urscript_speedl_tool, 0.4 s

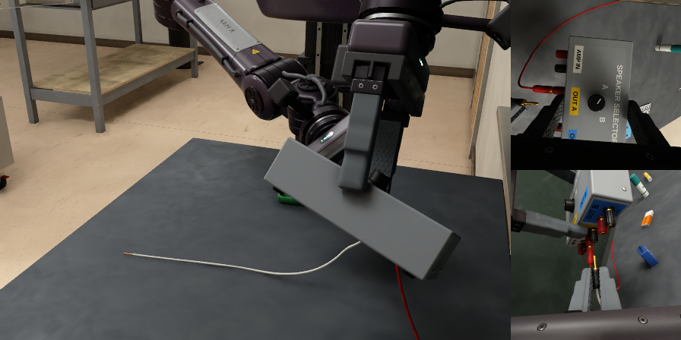R 118 270 504, 20 19 -96, -77 64 -4, 9. L 94 204 423, -21 85 -48, -41 -52 -75, 75. Camera 1229, 0 41 91, 100 0 0

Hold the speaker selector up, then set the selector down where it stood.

speedl(in_tool([0.018, 0.002, 0.014, 0.00, 0.04, 0.01]), a=5) # right
rq_move(254) # right
speedl(in_tool([0.000, 0.000, 0.000, 0.00, 0.00, 0.00]), a=5) # left
rq_move(105) # left
